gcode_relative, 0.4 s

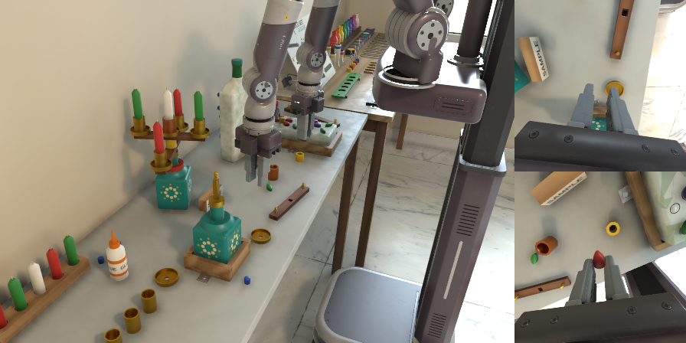R 322 77 111, 0 1 -100, -31 -95 -1, 17. L 340 397 128, 1 0 -100, -97 22 -1, 22. Base. Camera -3 1253 659, 32 -81 -49, -92 -38 2

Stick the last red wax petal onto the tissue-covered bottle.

T1 G91 G1 X51.6 Y-86.1 Z10.3 A0.0 B0.0 C-31.5 S11.4
T2 G91 G1 X-32.2 Y-8.7 Z-12.2 A-0.2 B-0.2 C-19.5 S22.2
